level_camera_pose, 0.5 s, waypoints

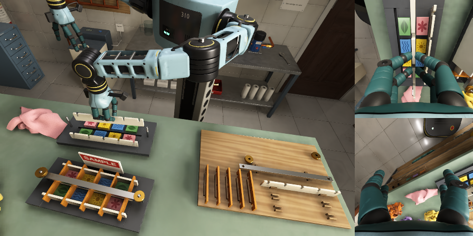R -422 405 759, 0 100 0, 80 0 -60, 112, tips 19 -66 131, 19 66 131, -19 66 131, -19 -66 131. L -215 520 450, 2 100 2, -11 2 -99, 0, tips 19 7 130, 19 -8 130, -19 -8 131, -19 8 131. Base. Camera 1500, 6 75 66, 100 -7 0
R395601440500600500580500440112t500500500i500500500m500500500r500500500 L446630363502600502489502401000t500500500i500500500m500500500r500500500 B500500500

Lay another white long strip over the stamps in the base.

L442642364501600501489501401000t500482490i500528483m500530480r500471481
